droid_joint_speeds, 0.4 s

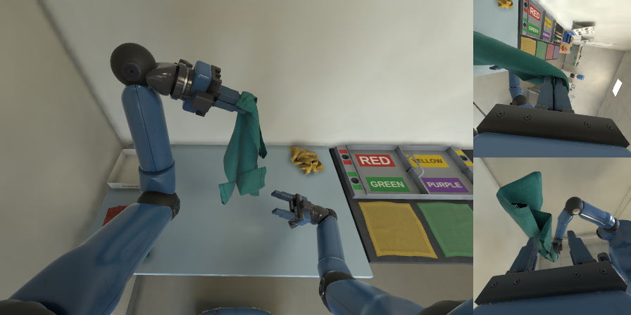R joints 18 13 54 111 -113 -106, 465 -137 300, 5 89 45, -100 6 0, 57. L joints -5 45 119 71 -113 -111, 509 -13 670, 12 -88 -46, -3 -46 89, 7. Torso joints 822. Base. Head 0 50. Camera 108 0 963, 64 0 -77, 0 -100 0

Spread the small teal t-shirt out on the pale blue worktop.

[-0.14, 0.07, -0.11, 0.05, 0.01, -0.03, 0.43, 0.00, 0.00, 0.00, 0.00, 0.00, 0.00, 0.92, 0.000, 0.000, 0.000, 0.000, 0.00, 0.00]
